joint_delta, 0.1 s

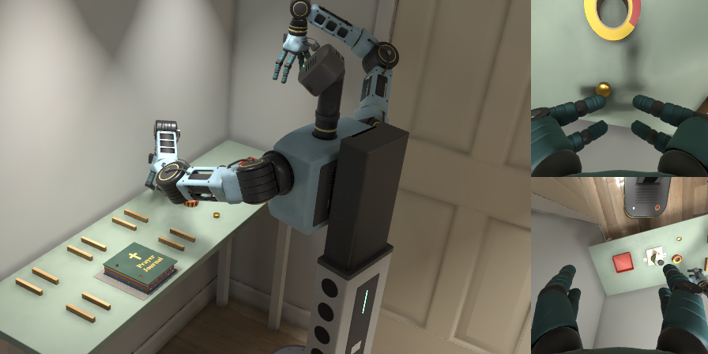R joints 150 49 -114 89 128 -114 -50, 406 -270 415, 0 0 -100, 0 100 0, 112, tips 19 -66 131, 19 66 131, -19 66 131, -19 -66 131. L joints 66 15 -60 60 -126 95 154, 596 125 30, 6 4 -100, -46 89 1, 28, tips 19 22 109, 19 -23 109, -19 -22 109, -19 22 109. Torso joints 643. Base. Camera -856 1266 1104, 58 -66 -48, -72 -69 8

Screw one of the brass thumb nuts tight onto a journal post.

R500500500500501500500500t500500500i500500500m500500500r500500500 L516446491414484464499499t500500500i500500500m500500500r500500500 B500500500
